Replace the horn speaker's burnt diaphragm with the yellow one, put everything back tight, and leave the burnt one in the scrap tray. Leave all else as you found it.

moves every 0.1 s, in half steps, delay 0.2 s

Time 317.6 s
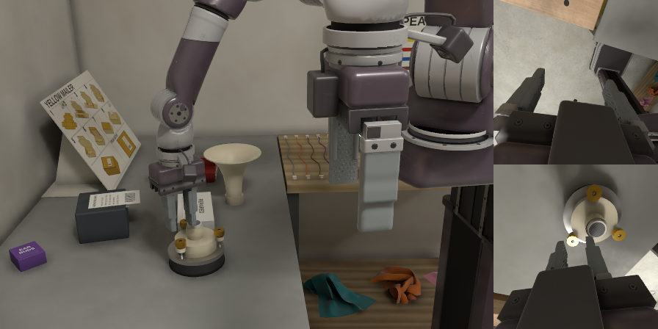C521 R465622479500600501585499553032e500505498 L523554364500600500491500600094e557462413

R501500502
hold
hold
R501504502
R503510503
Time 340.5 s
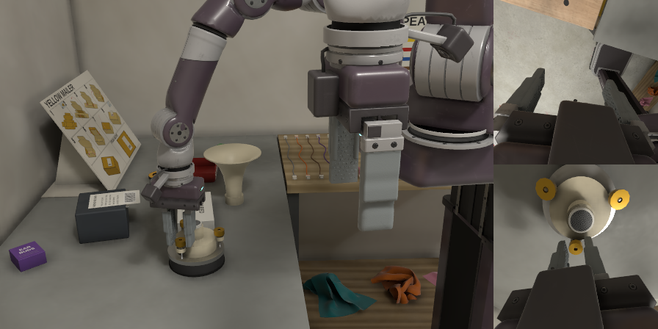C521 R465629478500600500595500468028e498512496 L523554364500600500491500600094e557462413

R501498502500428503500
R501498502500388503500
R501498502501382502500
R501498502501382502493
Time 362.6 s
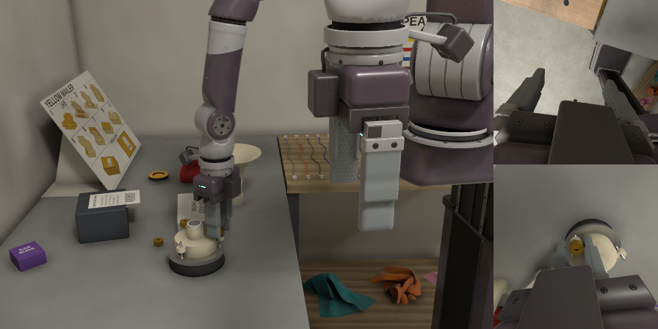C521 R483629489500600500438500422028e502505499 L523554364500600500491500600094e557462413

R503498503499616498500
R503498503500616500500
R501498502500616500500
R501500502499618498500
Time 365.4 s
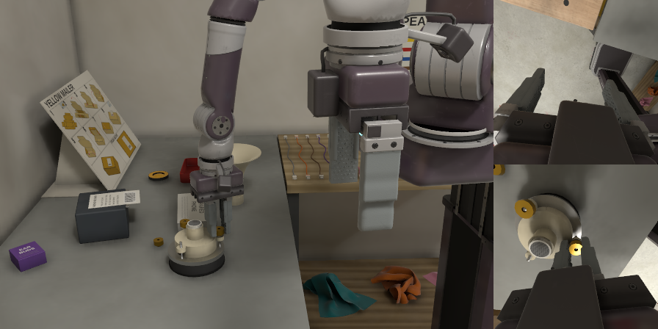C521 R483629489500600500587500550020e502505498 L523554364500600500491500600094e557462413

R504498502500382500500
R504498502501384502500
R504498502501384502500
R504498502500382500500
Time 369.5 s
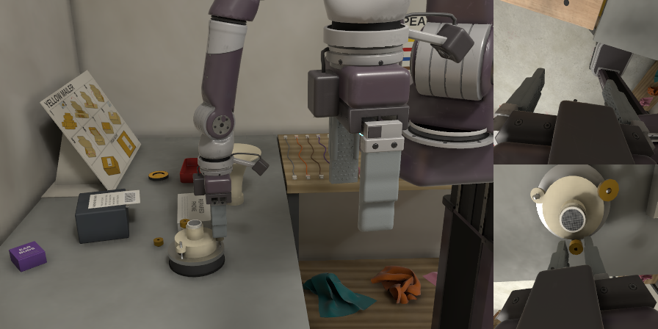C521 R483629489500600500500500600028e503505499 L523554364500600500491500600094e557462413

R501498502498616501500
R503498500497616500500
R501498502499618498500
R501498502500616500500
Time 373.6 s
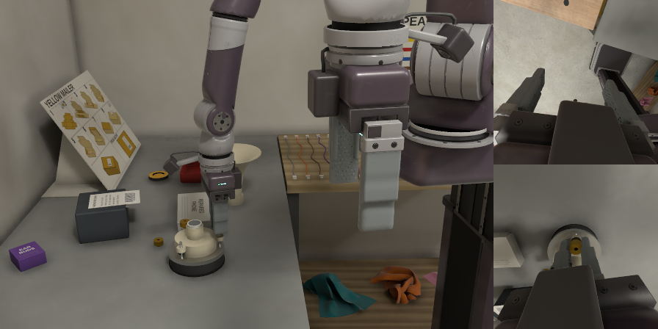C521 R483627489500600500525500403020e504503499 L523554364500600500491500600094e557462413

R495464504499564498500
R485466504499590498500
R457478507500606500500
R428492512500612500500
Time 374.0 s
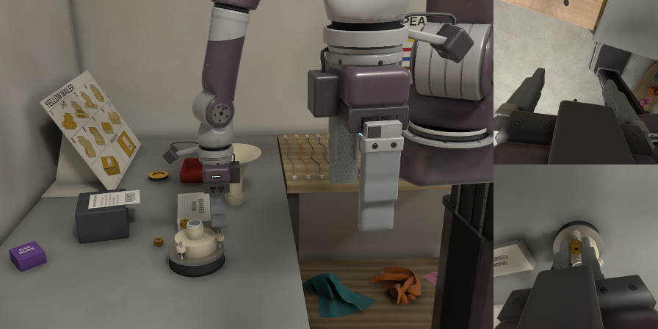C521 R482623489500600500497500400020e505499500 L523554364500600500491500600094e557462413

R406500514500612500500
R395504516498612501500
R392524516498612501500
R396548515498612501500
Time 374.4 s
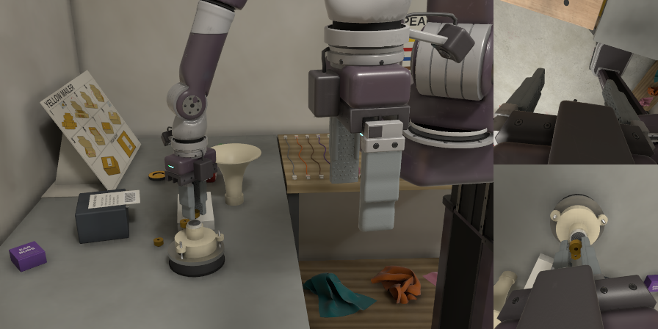C521 R468620490501600500424501435020e500502504 L523554364500600500491500600094e557462413

R418574513500610503500
R442590511500602503500
R470580504500578503500
R491560502500552503500
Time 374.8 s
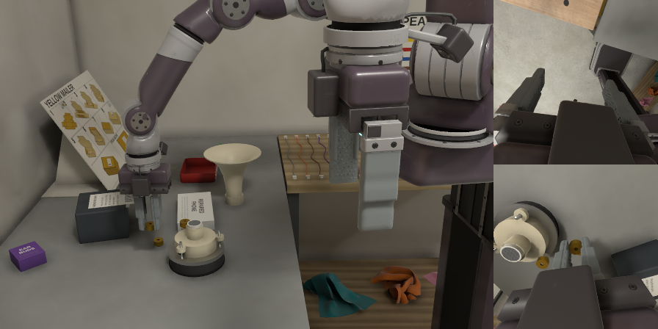C521 R446631493501600500401501515020e490521507 L523554364500600500491500600094e557462413

R501534502500526503500
R503514500
R503504500
R501500502
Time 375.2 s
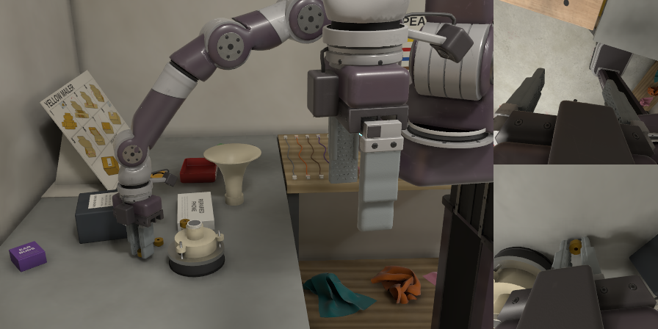C521 R442644494500600500417500555020e488537507 L523554364500600500491500600094e557462413

hold
hold
R501498502500500500512
hold
hold
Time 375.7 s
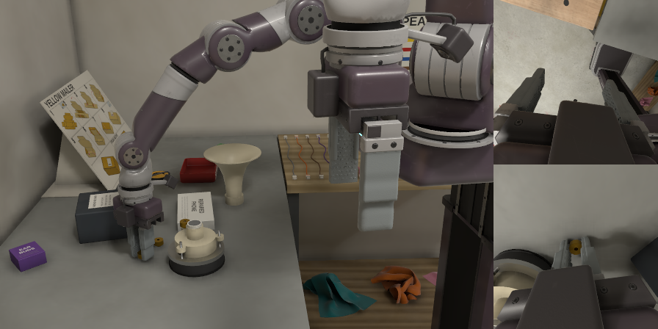C521 R442645493500600500417500555020e488537507 L523554364500600500491500600094e557462413

hold
R503496503498502501500
R503484503498514501500
R504468502500532500500
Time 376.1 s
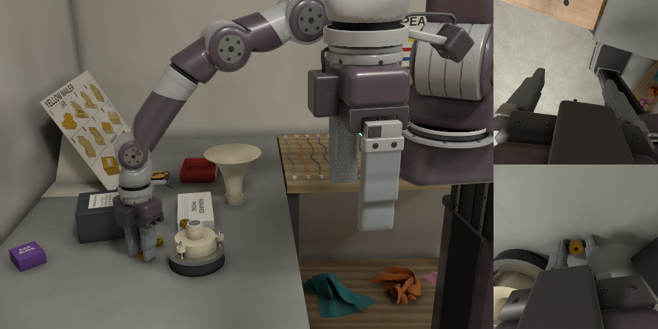C521 R442645493500600500417500555032e488537507 L523554364500600500491500600094e557462413

R513440503499558498500
R523418507499584498500
R537414511499598498500
R555424514499604498500
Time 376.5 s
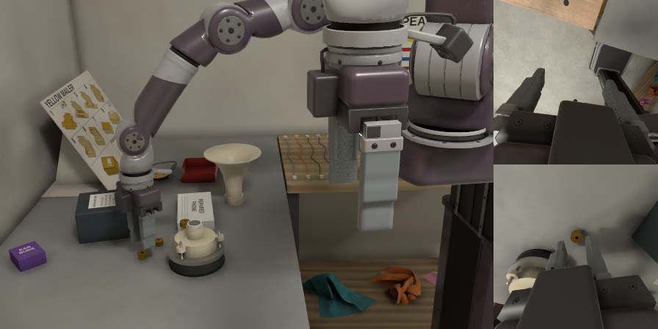C521 R443635494499600499440500580032e489529508 L523554364500600500491500600094e557462413

R562452516500606497500
R564478518499608496500
R559496516497608497500
R553504514499606498500e507478499 Le500502500
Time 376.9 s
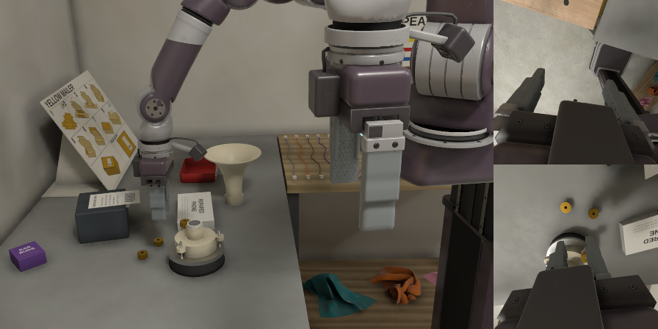C521 R453623496499600500505500600032e494509509 L524554364500600500491500600094e557462413

R538506508499600498500
R522506505499592498500
R510504502499568498500
R504500502499542498500
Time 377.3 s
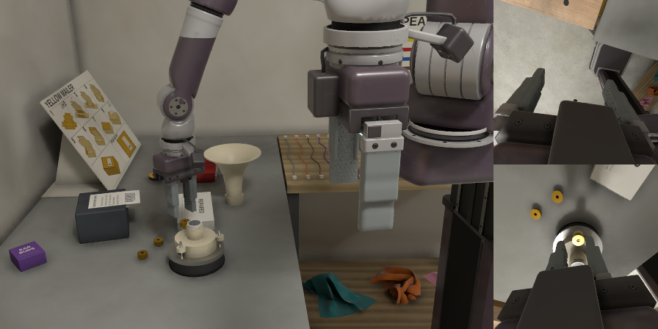C521 R464623499499600500581501559032e497504509 L523554364500600500491500600094e557463413

R503500503500520500500
R501498502500506500500
R501498502
hold
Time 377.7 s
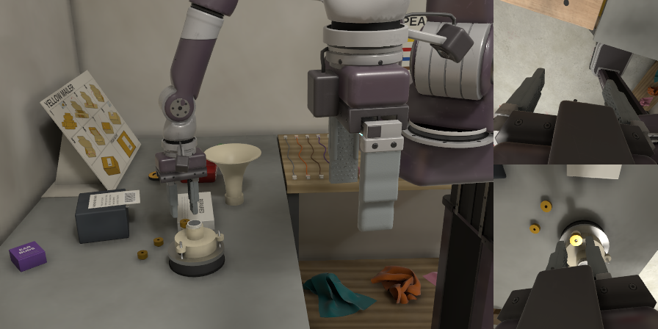C521 R465623499500600500594500534032e497504509 L523554364500600500491500600094e557463413

hold
R501504502
R503510500
R503518500
R501526502
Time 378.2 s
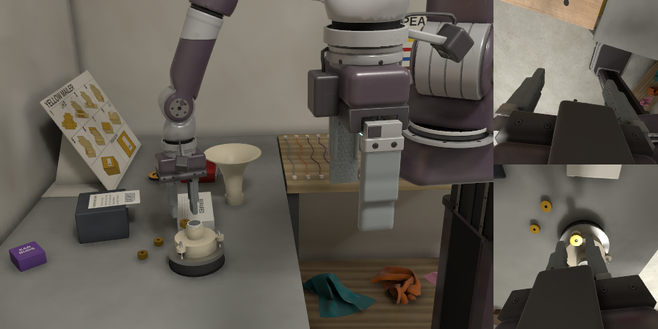C521 R464624499500600500594500534032e496505509 L523554364500600500491500600094e557463413

R503524503
R501514502500492500483
R503506500501452502500
R501502502500406503500
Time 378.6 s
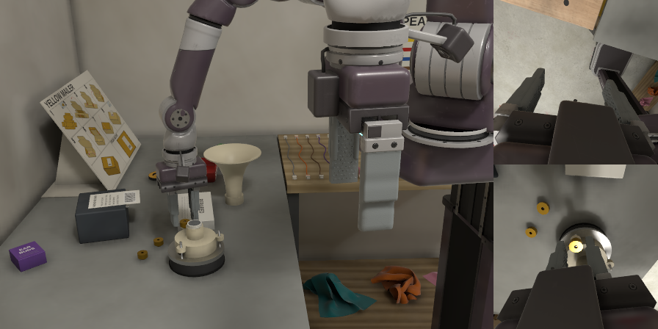C521 R465628499500600500594500534032e495509508 L523554364500600500491500600094e557463413

R501502502500386500500
R501502502500384500494
R501502502501382502500
R501502502501382502500
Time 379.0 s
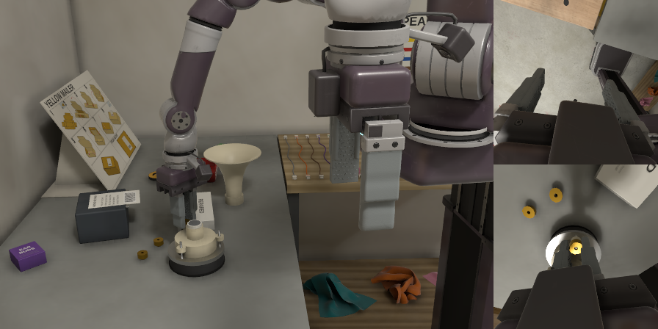C521 R465629499500600500560500580020e495509508 L524554364500600500491500600094e557463413

R501502502501384502500
R501502502501384502500
R501502502501382502500
R501502502501382502500
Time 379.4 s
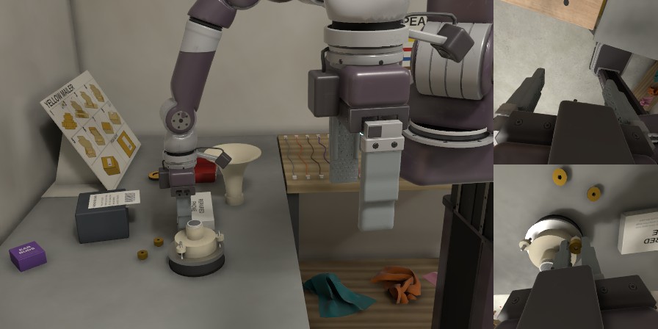C521 R465629499500600500475500597020e495509508 L523554364500600500491500600094e557463413

R501502502503382500500
R501500502501384502500
R501500502501384502500
R501500502501382502500
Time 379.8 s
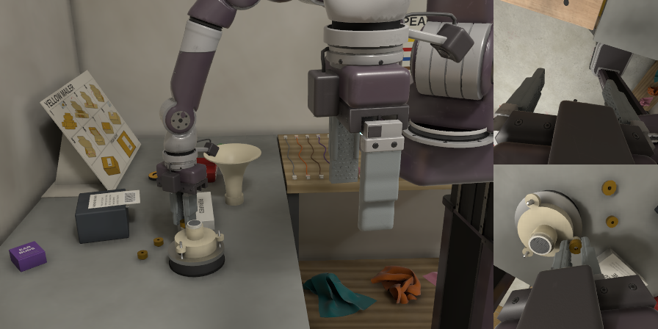C521 R465629499500600500409500541020e495509508 L523554364500600500491500600094e557463413

R501500502501382502500
R501500502501382502500
R501500502501382502500
R501500502501384502500
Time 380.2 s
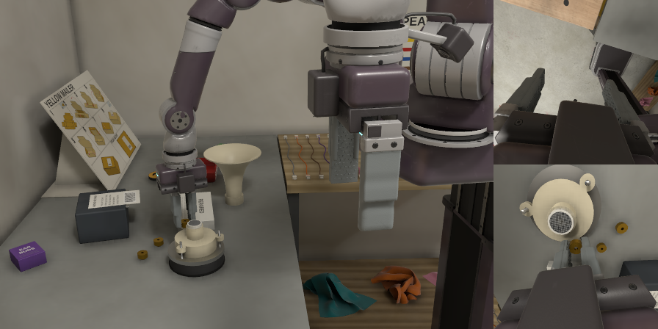C521 R465629499501600500410500455020e495509509 L523554364500600500491500600094e557463413

R501500502500384503500
R501500502501390502500
R501500502500432500500
hold
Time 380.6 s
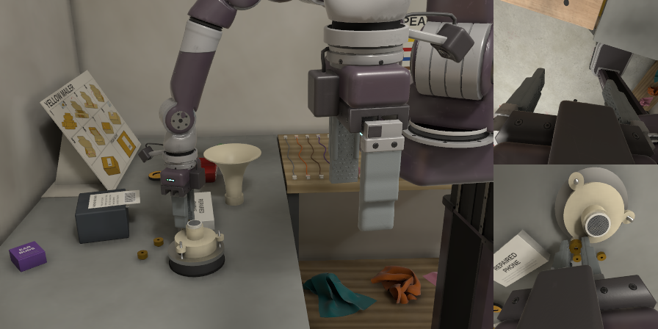C521 R465629499500600500479500402020e495509508 L523554364500600500491500600094e557463413

hold
hold
R501500502498550501510
R501500502498600501508
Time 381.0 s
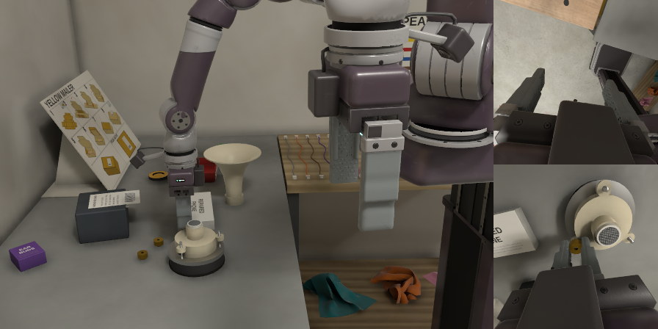C521 R465629499500600500509500400020e495509508 L523554364500600500491500600094e557463413

R503500500499616498500
R503498500499616498500
R501498502498616501500
R503498503498618501500
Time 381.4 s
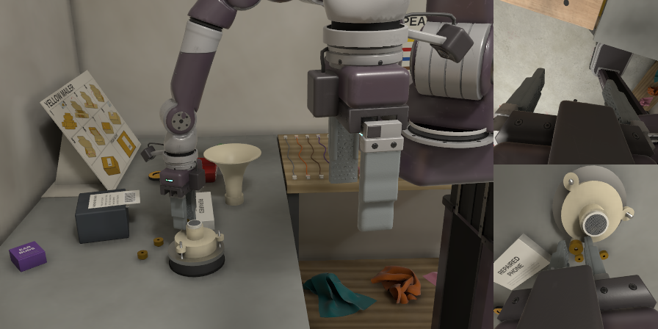C521 R465630499500600500451500413028e495510508 L523554364500600500491500600094e557463413

R501498502499618498500
R501498502499616498500
R501498502499616498500
R501498502499618498500
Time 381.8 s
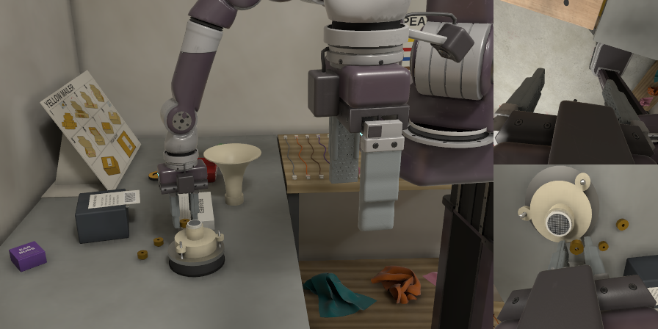C521 R465630499500600500401500484028e495510508 L523554364500600500491500600094e557463413

R501500502500618500500
R503500503500616500500
R501498502497616500500
R501498502497618500500
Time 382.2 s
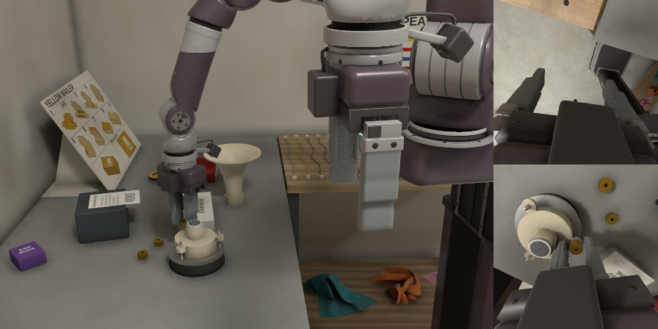C521 R465630499500600500426500567028e495510508 L523554364500600500491500600094e557463413

R501498502499616498500
R501498502500616500500
R501498502500616500500
R504500502497616500500
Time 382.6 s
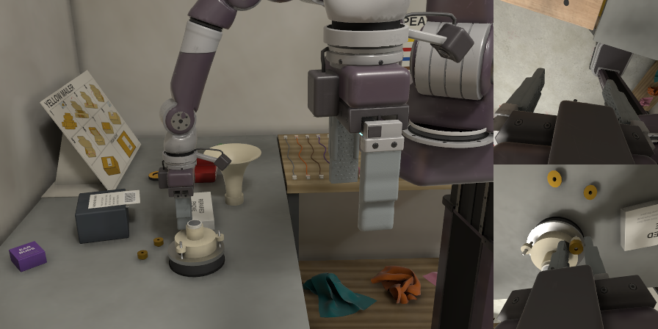C521 R465630499500600500506500600028e495510508 L523554364500600500491500600094e557463413

R503500503497618500500
R501498502498618501500
R501498502500616500500
R501498502499616498500
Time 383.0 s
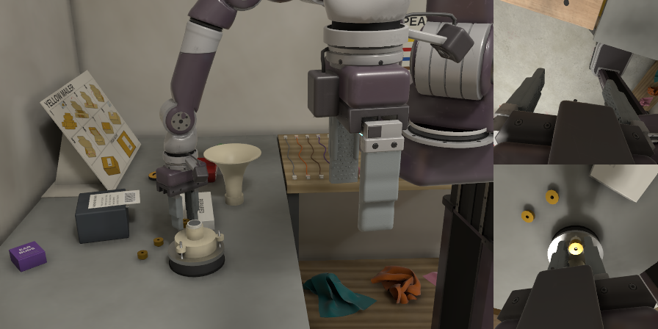C521 R465630499500600500582500558028e495510509 L523554364500600500491500600094e557463413

R501498502497618500500
R501498502498618501500
R503498503500616500500
R504498502500600500487
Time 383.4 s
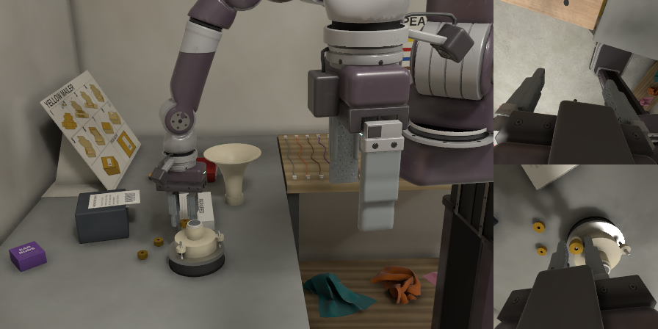C521 R465630499500600500596500472028e495510509 L523554364500600500491500600094e557463413

R501498502500518500500
R501500502500428500500
R501500502500388500500
R501500502501382502494
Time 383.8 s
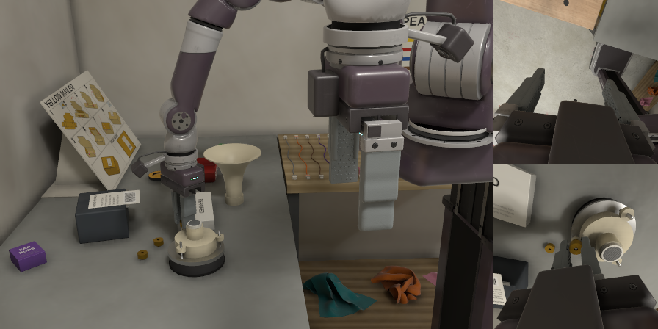C521 R465630499500600500561500421020e495510508 L523554364500600500491500600094e557463413

R501500502501382502500
R503500500501384502500
R503500500501384502500
R503500500500384500500e493498498 Le500502500
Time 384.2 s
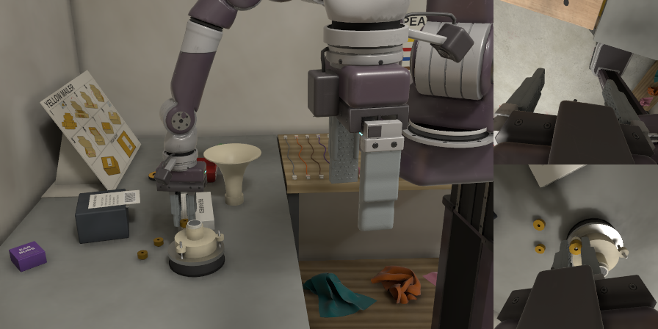C521 R465630499500600500600500502020e496510509 L523554364500600500491500600094e557463413

R503500500500384500500
R503500500501382502500
R503500500501382502500
R503500500503384500500
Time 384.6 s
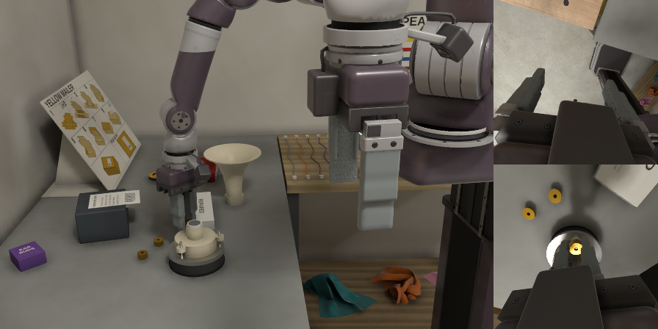C521 R465629499500600500562500579020e495509508 L523554364500600500491500600094e557463413

R503500500502384499500
R503500500500382500500
R503498500501382502500
R503498500501384502500
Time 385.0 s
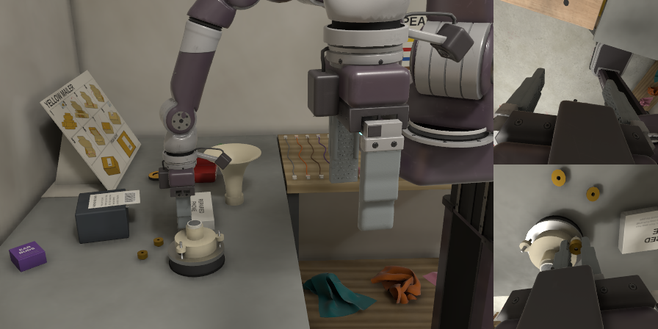C521 R465629499500600500477500597020e495509508 L523554364500600500491500600094e557463413

R501498502501384502500
R501498502501382502500
R501498502501382502500
R501498502503384503500
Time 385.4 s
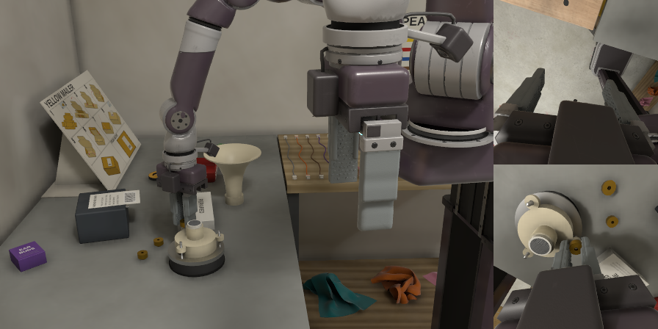C521 R465629499500600499415500552020e495509509 L523554364500600500491500600094e557463413

R501498502503384503500
R501498502501384502500
R501498502501382502500
R501498502501382502500
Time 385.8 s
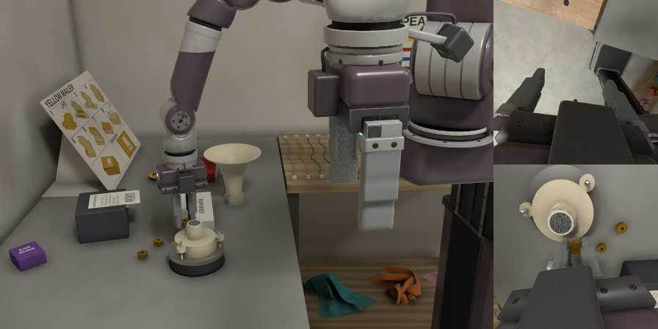C521 R465629499500600500410500456020e495509508 L523554364500600500491500600094e557463413

R501498502501384502500
R501498502500392500500
R501498502500432500500
hold
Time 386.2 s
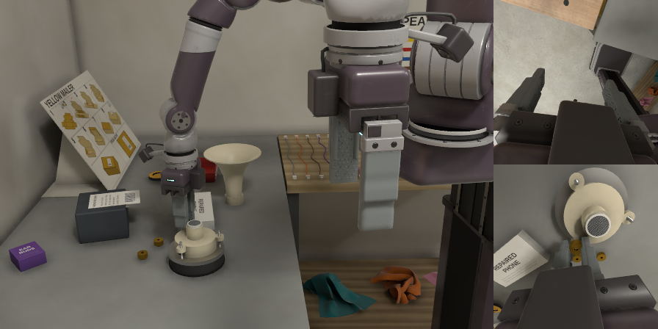C521 R465629499500600500479500402020e495509508 L523554364500600500491500600094e557463413

hold
hold
R501498502498550501510
R501498502498600501508
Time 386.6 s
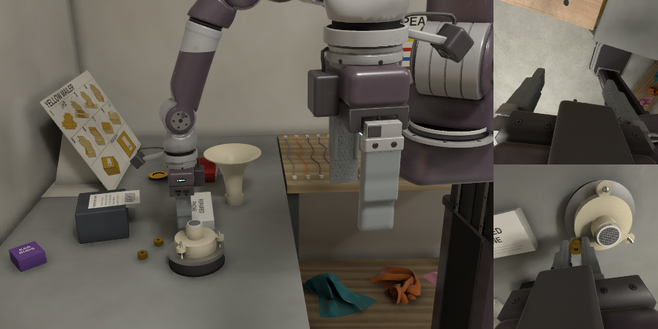C521 R465629499500600500509500400020e495509508 L523554364500600500491500600094e557463413

R501500502499616498500
R501500502499616498500
R503498503500616500500
R504498502500616500500
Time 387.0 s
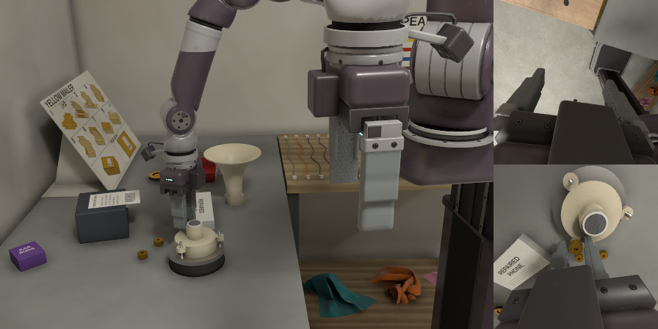C521 R465629499500600500461500408028e495509509 L523554364500600500491500600094e557463413

R503498500499616498500
R501498502497618500500
R501498502500618500500
R501498502499616498500
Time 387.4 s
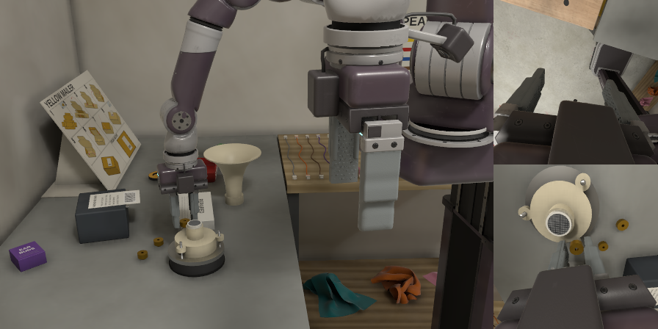C521 R465629499500600500401500483028e495509508 L523554364500600500491500600094e557463413

R501500502497616500500
R501500502497616500500
R501498502499616498500
R501498502499618498500
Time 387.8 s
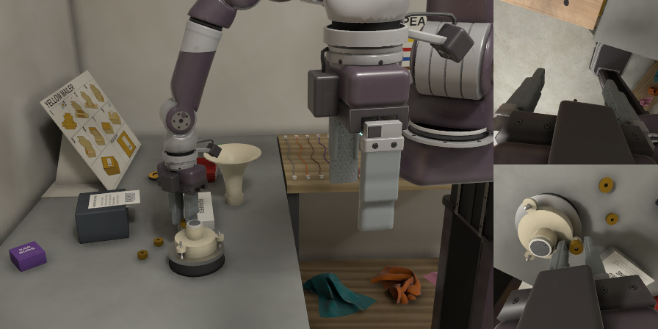C521 R465630499500600500426500567028e495509508 L523554364500600500491500600094e557463413

R501498502500618500500
R503498503500616500500
R503498503497616500500
R501498502497616500500
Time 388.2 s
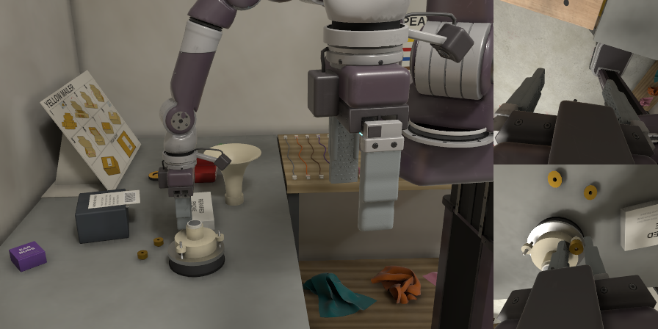C521 R465629499500600500506500600028e495509508 L523554364500600500491500600094e557463413

R501498502497616500500
R501498502500616500500
R501498502500618500500
R503500500497618500500
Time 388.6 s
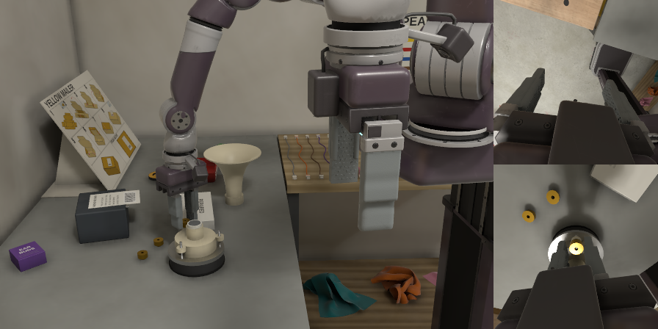C521 R465629499500600500581500558028e495509509 L523554364500600500491500600094e557463413

R504500502497618500500
R501498502500616500500
R500498503500616500500
R501498502498600501487
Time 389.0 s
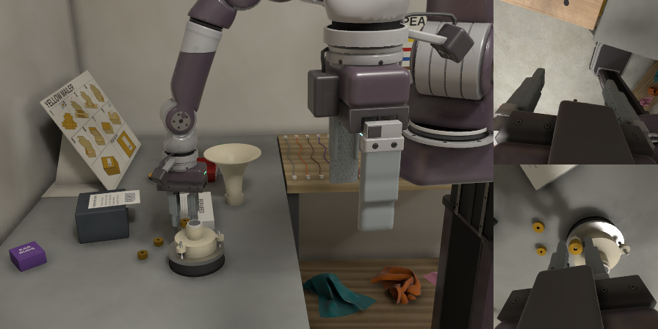C521 R465630499500600500596500472028e495510509 L523554364500600500491500600094e557463413

R501498502500518500500
R501498502500428500500
R501498502500388500500
R503498503501382502494
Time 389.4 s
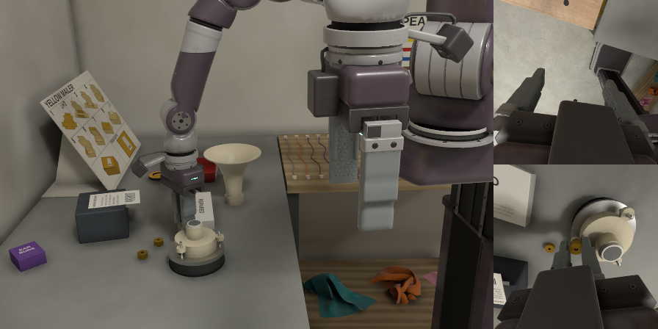C521 R465630499500600500561500421021e495510508 L523554364500600500491500600094e557463413

R503498503501384502500
R503498503501384502500
R503498503501382502500
R501498502501382502500
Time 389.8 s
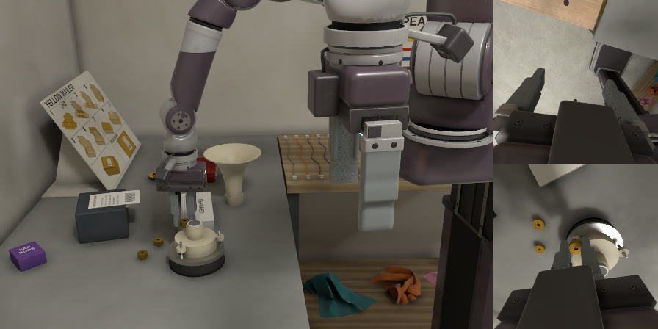C521 R465630499500600500600500490020e495510509 L523554364500600500491500600094e557463413

R501498502501384502500
R501498502501384502500
R501498502501382502500
R501498502501382502500
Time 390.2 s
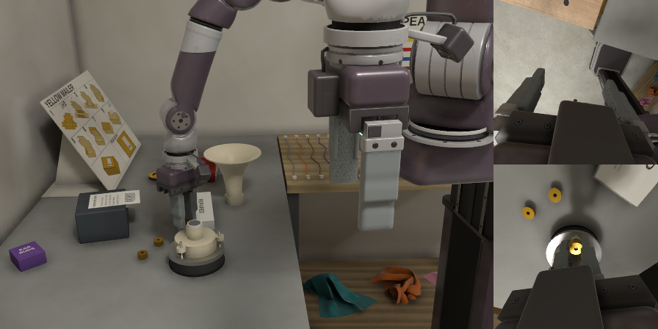C521 R465629499500600500570500572020e496510509 L523554364500600500491500600094e557463413

R501498502501384502500
R501498502501384502500e493496498 Le500502500
R501498502501382502500
R501498502501382502500
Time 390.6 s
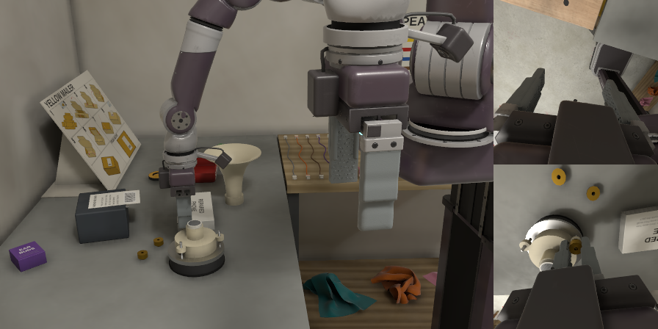C521 R465629499500600499477501597020e496510509 L523554364500600500491500600094e557463413

R501498502501384502500
R501498502503384503500
R501498502503384503500
R503498500501382502500
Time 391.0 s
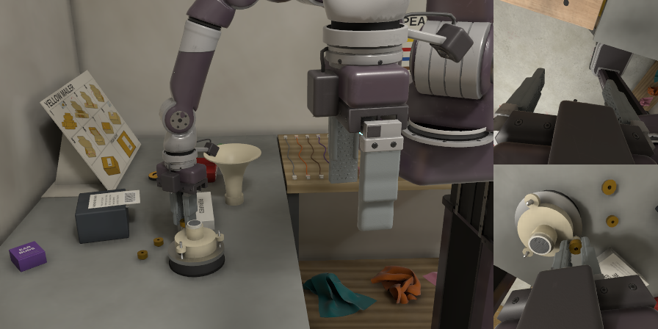C521 R465629499501600499409501542020e495509509 L523554364500600500491500600094e557463413

R503498500501382502500
R503498500501382502500
R503498500501384502500
R503498500501384502500
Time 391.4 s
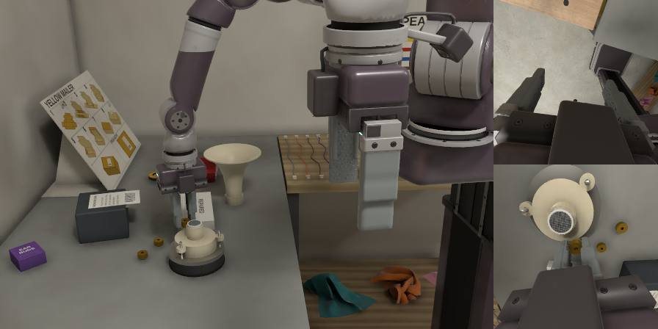C521 R465629499500600500410500455020e495509508 L523554364500600500491500600094e557463413

R503498500501384502500
R503498500500392500500
R503498500500432500500
R503498500500476500500
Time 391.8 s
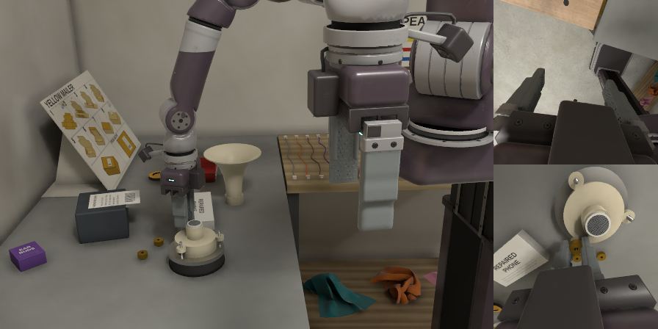C521 R464629499500600500468500405020e495509508 L523554364500600500491500600094e557463413

hold
hold
R504498502500552500510
R504498502498602501508
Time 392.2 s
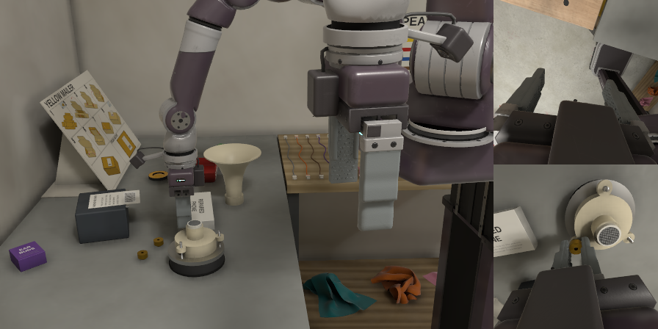C521 R464629499500600500509500400020e495509508 L523554364500600500491500600094e557463413

R503498500497618500500
R501498502499618498500
R503498503499616498500
R501498502499616498500
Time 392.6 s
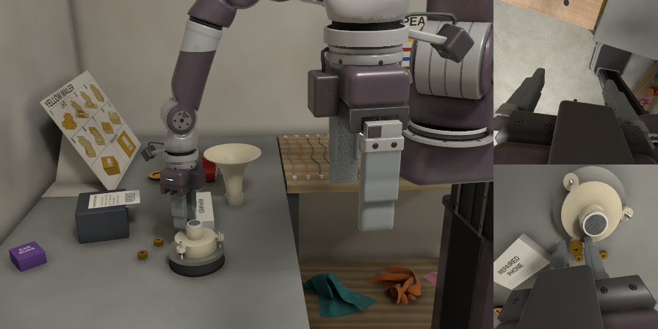C521 R465629499500600500451499413028e495509508 L523554364500600500491500600094e557463413

R501500502499618498500
R501500502500618500500
R501498502500616500500
R501498502497616500500
